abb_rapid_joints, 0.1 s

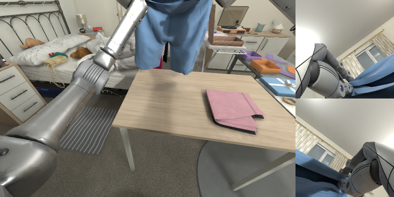R joints 98 44 -51 60 -162 40 -123, 930 -148 1291, 91 0 -42, 42 0 91, 0, tips 17 44 134, 26 53 135, 7 55 134, -11 51 132. L joints 81 24 -18 63 -5 -42 40, 929 181 1291, 91 0 -42, -42 0 -91, 0, tips 17 -39 134, 26 -55 136, 4 -55 137, -11 -51 132. Torso joints 549. Base. Camera 141 14 1256, 75 13 -65, 16 -99 0
T_ROB_R: MoveAbsJ [98.2,44.0,-51.5,59.6,-162.2,40.1,-122.7], vmax, fine, tool0;
T_ROB_R: g_MoveTo 0.0;
T_ROB_R: Set_thumb [17.5,43.7,133.7];
T_ROB_R: Set_index [26.2,53.4,135.5];
T_ROB_R: Set_middle [6.5,55.1,134.4];
T_ROB_R: Set_ring [-11.0,50.9,131.7];
T_ROB_L: MoveAbsJ [81.2,24.2,-18.1,62.7,-4.8,-42.2,39.7], vmax, fine, tool0;
T_ROB_L: g_MoveTo 0.0;
T_ROB_L: Set_thumb [16.6,-38.8,134.4];
T_ROB_L: Set_index [25.9,-55.1,136.0];
T_ROB_L: Set_middle [3.9,-54.8,137.2];
T_ROB_L: Set_ring [-11.3,-51.4,131.7];
Set_torso [548.8];
Set_base [0.0,0.0,0.0];

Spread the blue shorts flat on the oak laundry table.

T_ROB_R: MoveAbsJ [98.1,44.1,-51.4,59.7,-162.1,40.1,-122.7], vmax, fine, tool0;
T_ROB_R: Set_thumb [21.4,77.3,115.8];
T_ROB_R: Set_index [19.0,32.7,125.1];
T_ROB_R: Set_middle [5.7,45.7,129.5];
T_ROB_R: Set_ring [-11.0,51.6,131.5];
T_ROB_L: MoveAbsJ [81.1,24.3,-18.1,62.8,-4.8,-42.3,39.7], vmax, fine, tool0;
T_ROB_L: Set_thumb [21.1,-76.0,115.8];
T_ROB_L: Set_index [19.1,-31.7,124.3];
T_ROB_L: Set_middle [5.5,-40.3,129.1];
T_ROB_L: Set_ring [-11.3,-51.8,131.2];
Set_base [-0.2,0.0,0.0];
